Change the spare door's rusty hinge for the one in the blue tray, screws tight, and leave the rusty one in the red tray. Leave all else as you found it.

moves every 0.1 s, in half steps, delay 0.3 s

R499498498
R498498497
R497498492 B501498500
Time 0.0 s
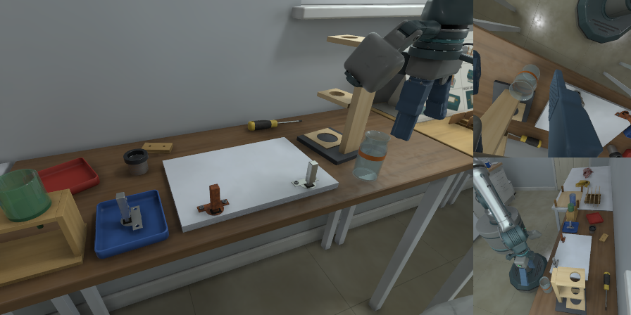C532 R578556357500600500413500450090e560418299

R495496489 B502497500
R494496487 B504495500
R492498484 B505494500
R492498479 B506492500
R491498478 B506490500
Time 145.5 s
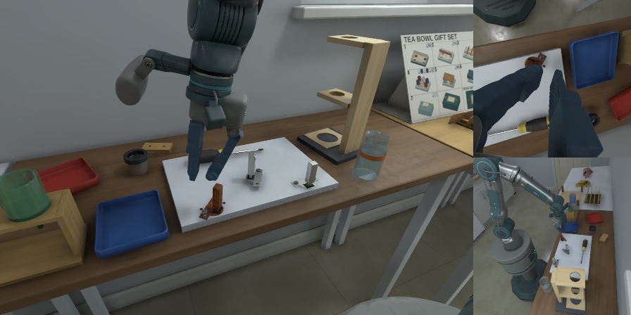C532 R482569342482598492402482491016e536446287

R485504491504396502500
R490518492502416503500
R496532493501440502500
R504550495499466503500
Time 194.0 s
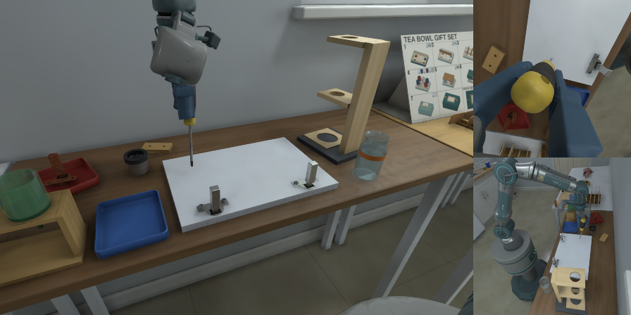C532 R475553373500600501535500406030e526453301

R513490430500450500500
R514494418498440501500
R514498410497434499500
R513502416499438498500
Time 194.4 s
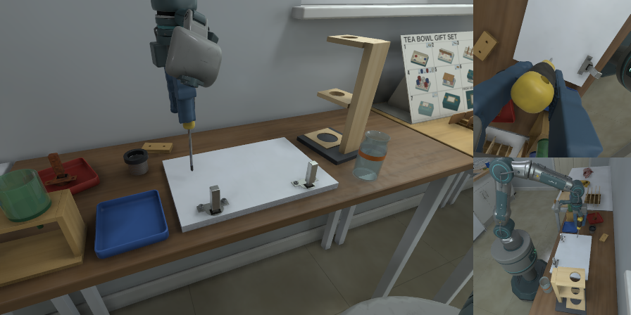C532 R477552364500600501556501417030e529449294

R512504429499448498500
R509504447500462500500
R508502464500474500500
R504500481500486500500
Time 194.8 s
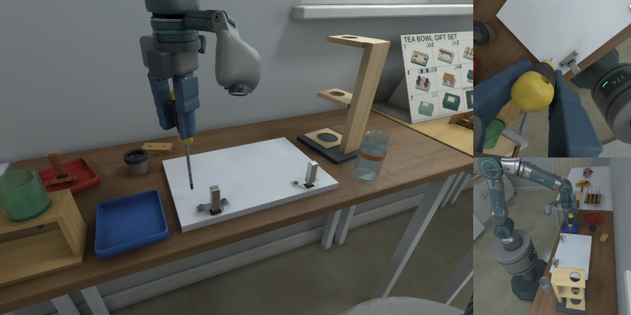C532 R479553348500600501585500448030e535445284

hold
hold
hold
R510496496
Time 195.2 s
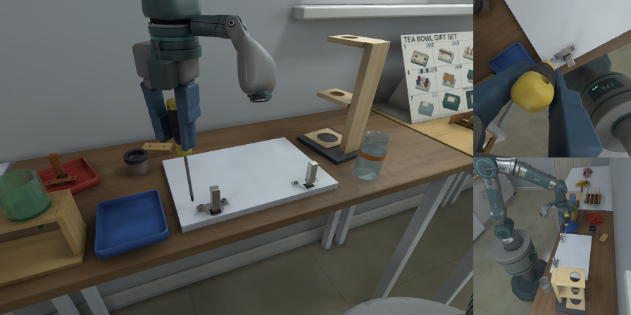C532 R480554343500600501591500459030e536445281

R518498498498500501500
R523500499
R521504499
R513506499
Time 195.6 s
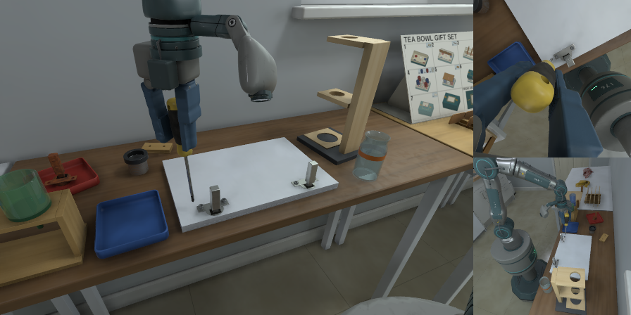C532 R481554343500600500591500459030e537444281

R508510497
R503514498
R501516497502502499500
R498512497502510499500
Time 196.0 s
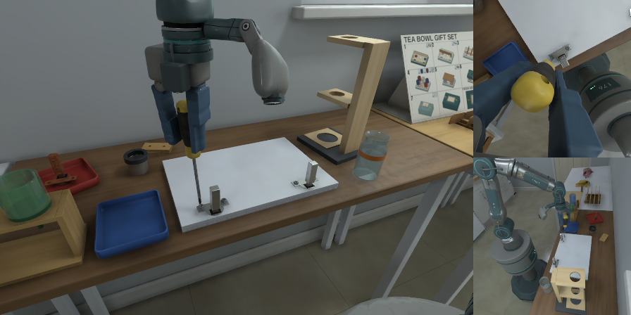C532 R484555343500600500591500459030e538444281

R499512498500526500500
R500512500498560501500
R501512502498586501500
R501512497501568502500
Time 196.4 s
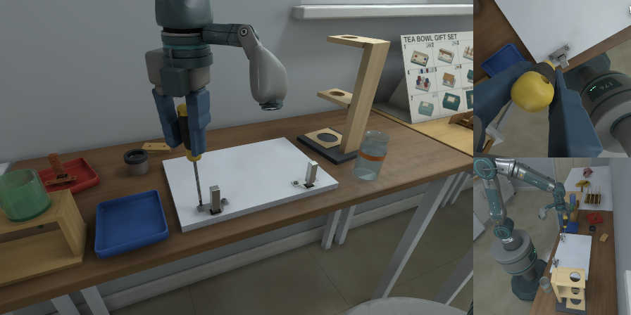C532 R484556343501600500588500452030e537444281

R501510494501530502500
hold
hold
R501508497497500499500
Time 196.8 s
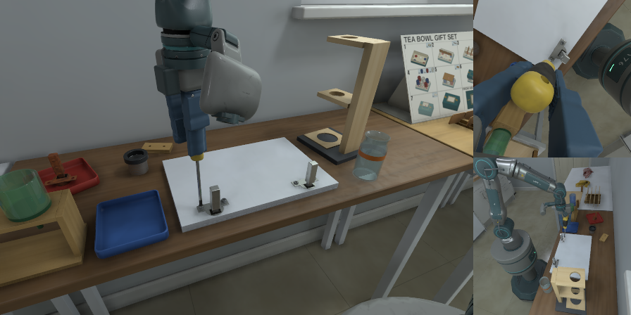C532 R484557343500600501561501420030e537444281

R501502497
R501492497
R502486496498486501500
R501486494500458500500
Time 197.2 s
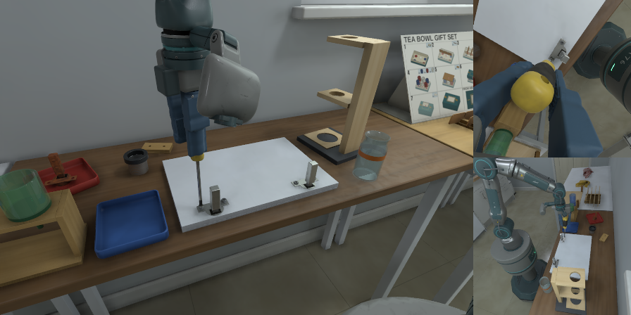C532 R484556344500600500560500420030e537444281

R501492497500438500500
R501498497500430500500
R501500497500444500500
R501502494502470499500
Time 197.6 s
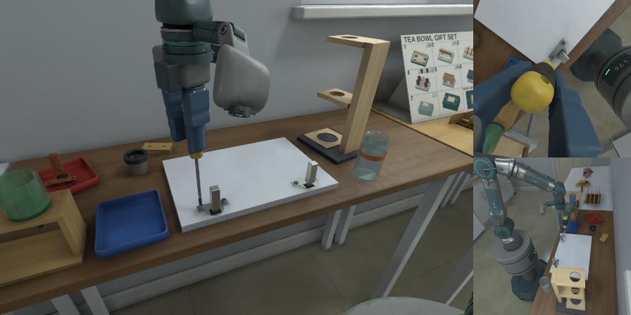C532 R484555343500600500574500433030e538444280

R501506497
R502512499
R502512499500506500500
R502512499500516500500
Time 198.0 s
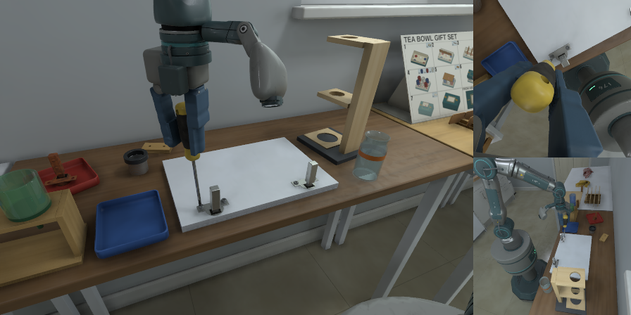C532 R483556343500600500591500459030e537444280

R500512500500544500500
R500512500500580500500
R502512499501582502500
R503512498501548502500
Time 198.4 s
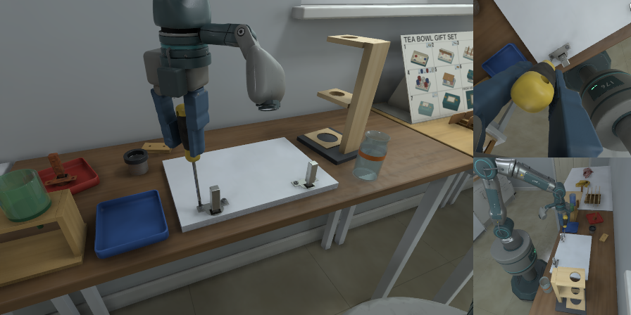C532 R483556343501600500585499448030e537444281

hold
R502512499
hold
R502510499
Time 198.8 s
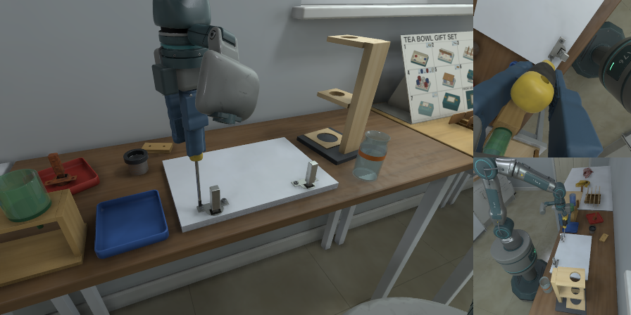C532 R483556343500600500561500421030e537444281

R503502501
R506492501501496502500
R506490501501474502500
R504490500500448500500
R504494495502432499500
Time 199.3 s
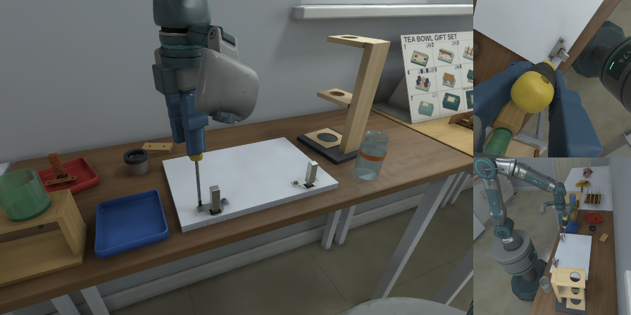C532 R483556343500600499561499421030e537444281

R505498497502434499500
R503500498500458500500
R502504499500482500500
R502510499
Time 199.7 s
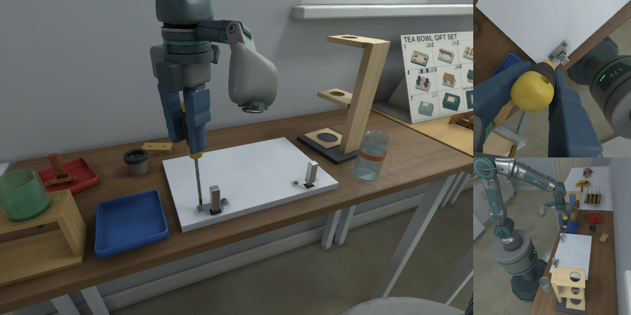C532 R484555343500600499582500442030e538444280

R502514499500502500500
R502510499500512500500
R502512499500528500500
R502512499500562500500
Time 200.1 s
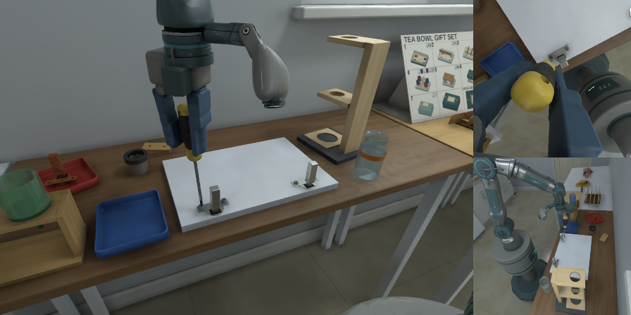C532 R484556343500600500591500459030e538444281

R499512498500586500500
R499512498500568500500
hold
hold
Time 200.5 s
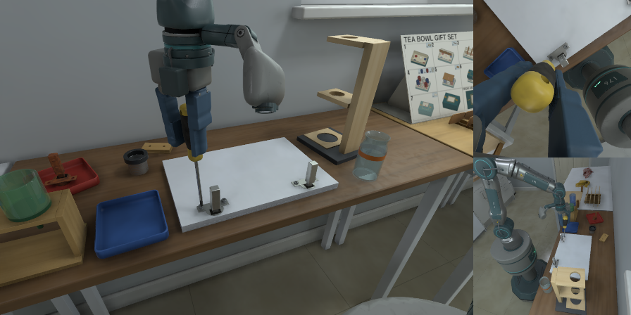C532 R484556343500600500581500442030e537444281

hold
hold
hold
hold
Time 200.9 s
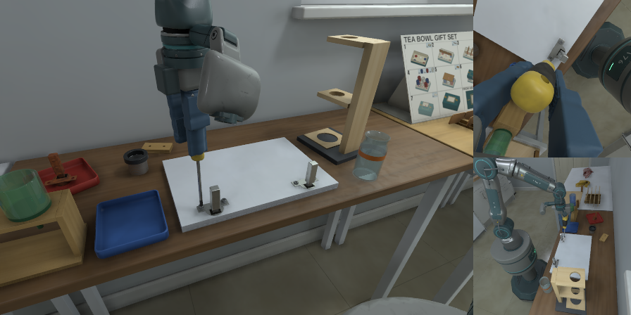C532 R484556343500600500561500421030e537444281

hold
R501500497
R499490498500498500500
R497488499500474500500
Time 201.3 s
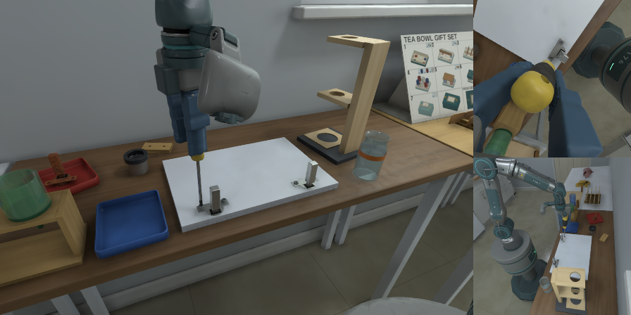C532 R484556343500600500561500421030e537444281

R501490497501448502500
R503496498501432502500
R502498499500434500500
R500500500500456500500
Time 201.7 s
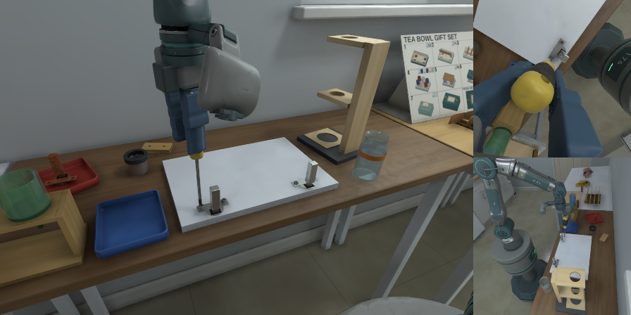C532 R483555343501600500569499428030e538444281

R500504500
R502510499
R502514499500502500500
R502512499500510500500
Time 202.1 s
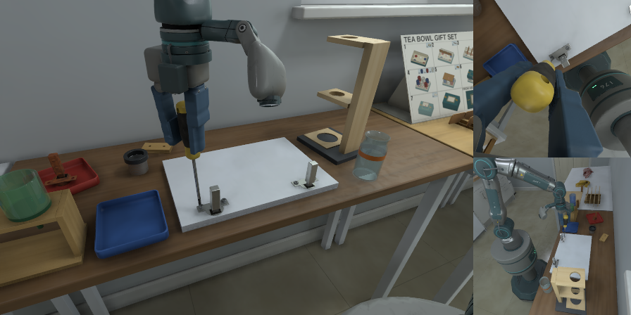C532 R483555343500600500591500459030e537444281

R502512499500528500500
R502512499500562500500
R501512497500586500500
R502512499500568500500
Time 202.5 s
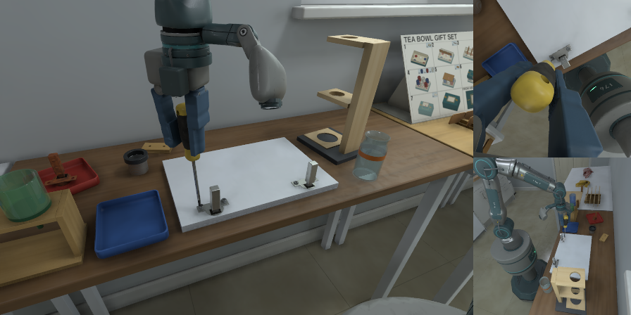C532 R483556343500600500589500455030e537444281

R502512499
R501512497500506500500
R501512497
hold
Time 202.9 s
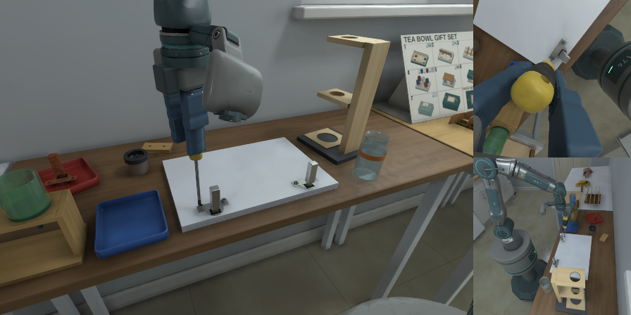C532 R483556343500600500562500422030e537445282

R503506498
R503496498
R505490497500486500500
R506488498500460500500
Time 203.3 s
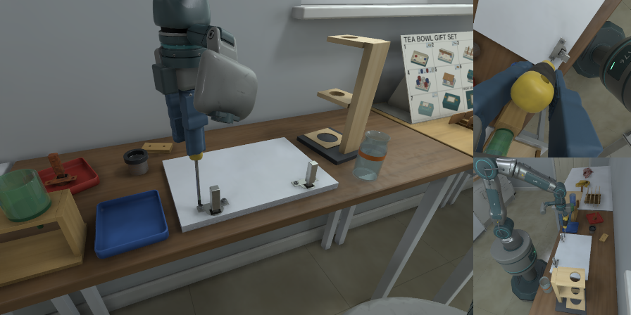C532 R483556344500600500560499420030e537445282

R504492500500438500500
R503496501500430500500
R502500499502444499500
R502502499502470499500
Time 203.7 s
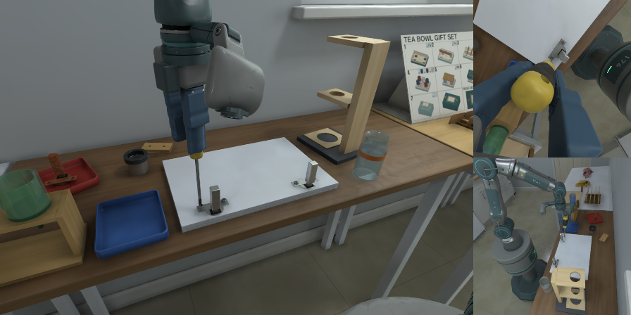C532 R484555343500600499573500432030e538444281

R501508497
R502514499
R503512498501506502500
R506508498498516501500
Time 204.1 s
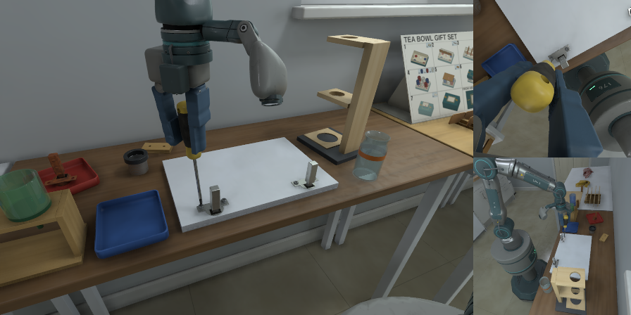C532 R484556344501600500591499459030e537444281

R505508497498544501500
R502508499497580499500
R501508497499582498500
R501508497499548498500
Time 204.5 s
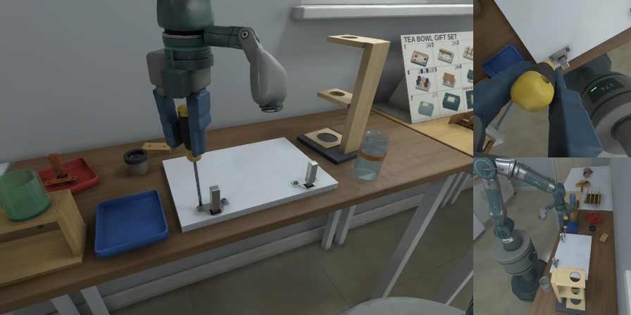C532 R484557344499600500588501452030e537444281

hold
hold
hold
R501508497500550500500
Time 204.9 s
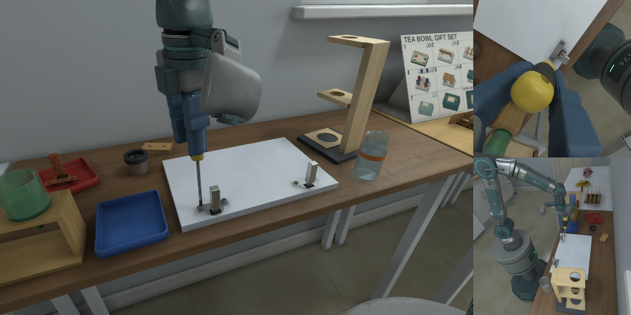C532 R484557344500600500561500420030e537445281

R502508499500600500500
R501508502498628501500
R503508501499628503500
R503508501501630502500
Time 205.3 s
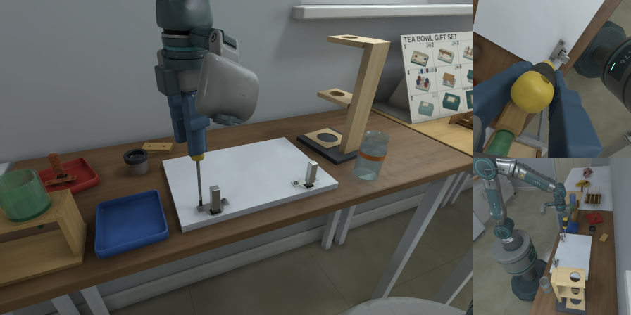C532 R484557344501600500543500410030e537445282

R500508500503630501500
R500508500503630501500
R501508502503628501500
R503508501504628502500
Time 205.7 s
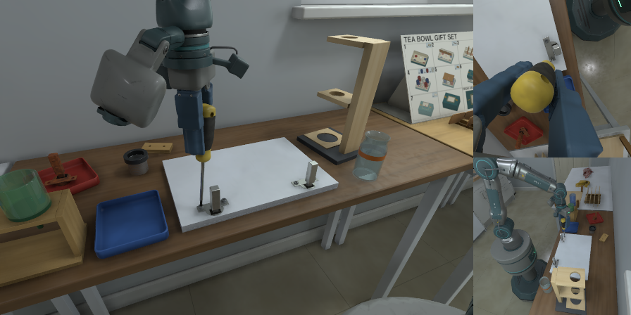C532 R484557344500600499457499410030e536445282

R504508502504630502500
R505508504503630501500
R505508504503630501500
R504508502504628500500
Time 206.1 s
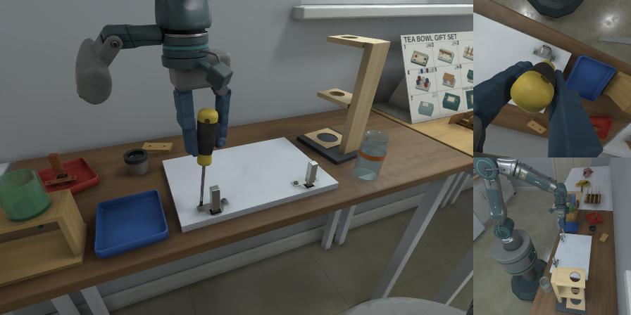C532 R484557344500600499403500476030e536445282

R504508500506628498500
R503508501505630497500
R506508501503630498500
R506508501503630498500
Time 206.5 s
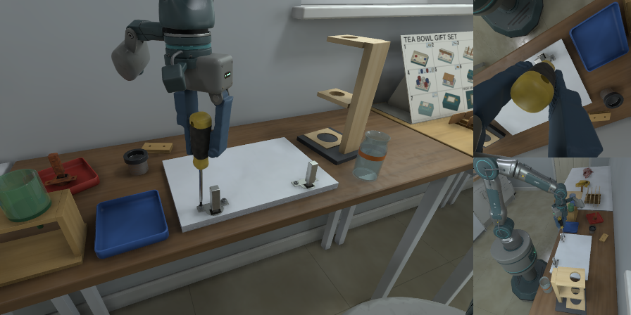C532 R484557344499600498420501560030e537445282

R507508500503628498500
R504506500502628496500
R504506500502622496500
R504506500502580496500
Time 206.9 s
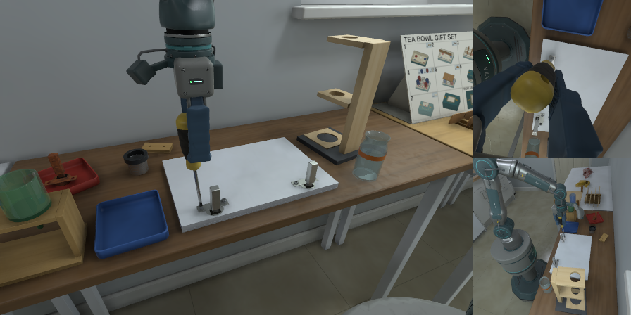C532 R484557344499600498485502599030e537445282

R506506498503534498500
hold
hold
hold
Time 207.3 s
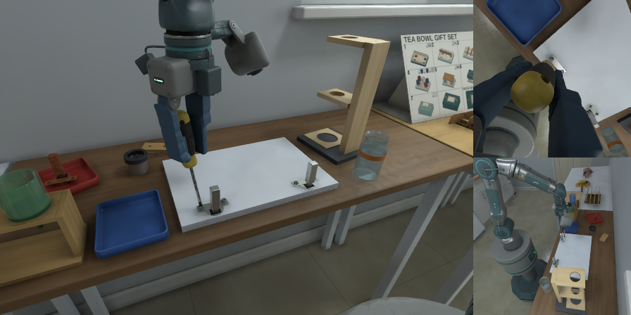C532 R484557344499600499560501580030e537445282

R503496498
R502486499501494497500
R502484499501456497500
R499488498501412497500
R501496497500386500500
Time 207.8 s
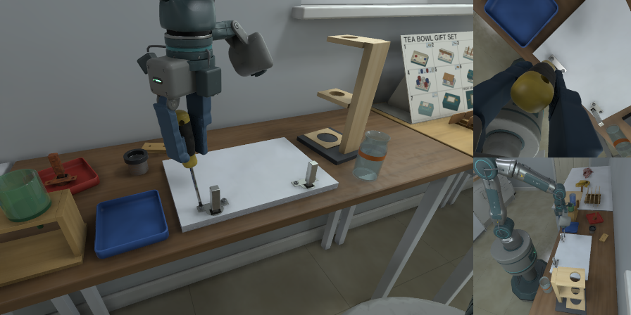C532 R484557344499600500560501580030e538444281

R499496498500384500500
R502496496501384502500
R502498496501384502500
R504498500499382503500
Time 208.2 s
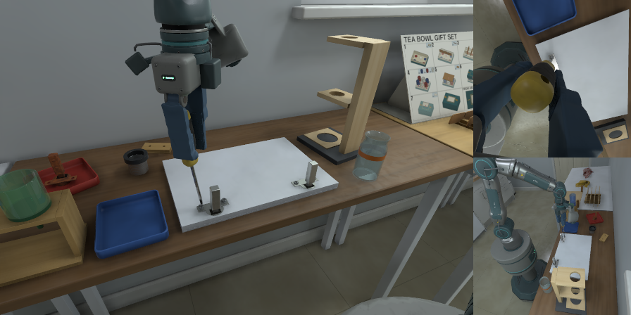C532 R484555344501600500505500600030e537444281

R503498501498382501500
R502498499500382500500
R501498497500382500500
R501498497500382500500
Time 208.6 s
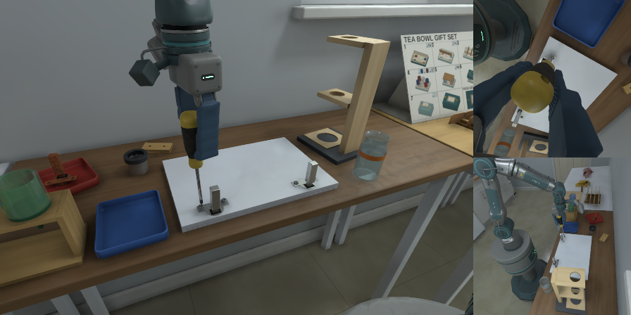C532 R484555344500600500430500572030e538444281

R502498499500384500500
R502498499500384500500
R503496498500382500500
R502496499499382498500
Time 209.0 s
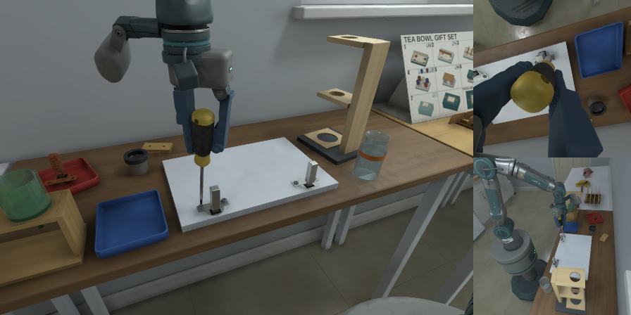C532 R484555344500600500400500498030e538444281

R502498499499382498500
R500498500499382498500
R502498499500382500500
R502498499500382500500
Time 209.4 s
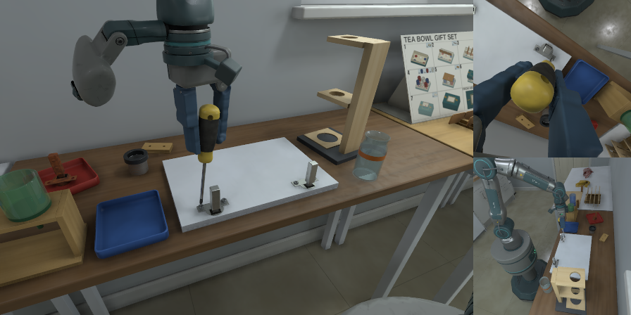C532 R484555344500600500433500425030e538444281

R504498500500382500500
R501498502499382498500
R501498502499382498500
R501498497502382499500
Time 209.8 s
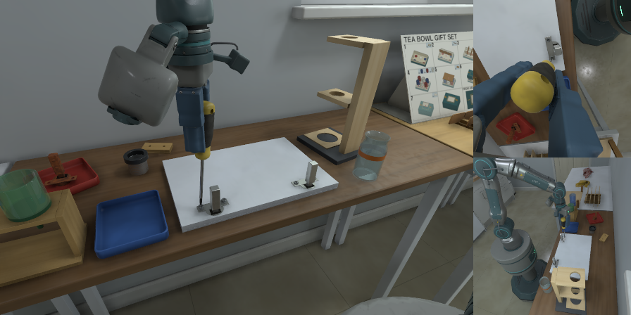C532 R484555344500600500510500400030e538444281

R501498497502390499500
R501498497502428499500
R500504500500470500500
R502510499
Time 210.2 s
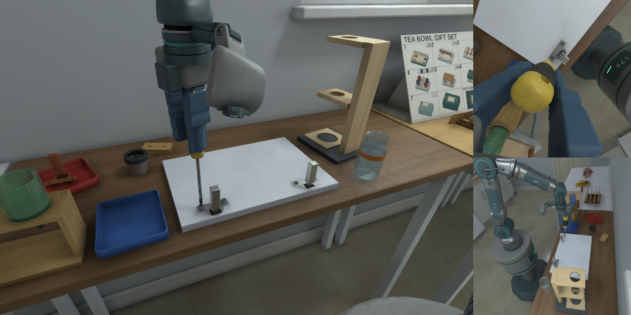C532 R484555344500600500579500439030e538444281

R502514499
R502510499500510500500
R503510498500528500500
R503510498500566500500
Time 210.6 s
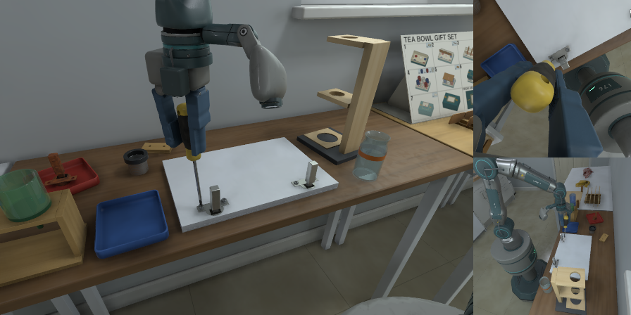C532 R484557344500600500591500458030e537445282

R503510498500602500500
R503510498500624500500
R503510498500628500500
R503508498500628500500
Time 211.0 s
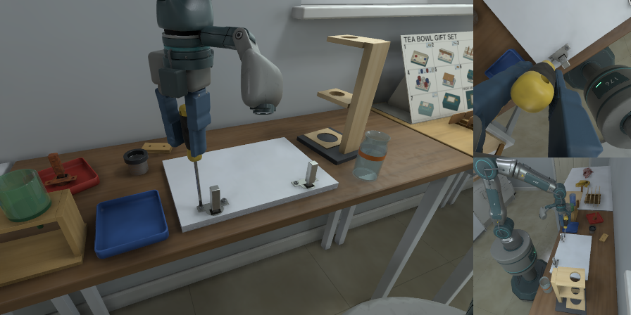C532 R484557344500600500575500433030e537445282

R503508498500628500500
R503508498500628500500
R505508497501628502500
R505508497501628502500
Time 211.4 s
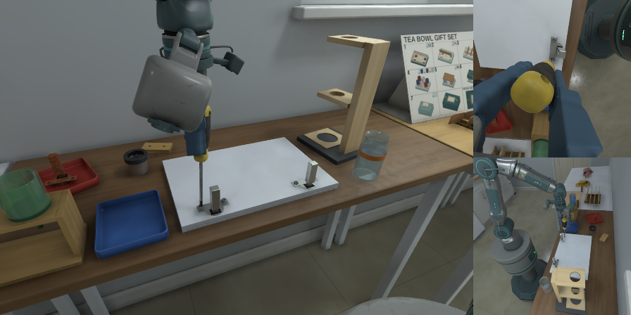C532 R484557344500600500507500400030e537445282

R501508497502628499500
R501508497500628500500
R502508499500628500500
R503508498501628502500
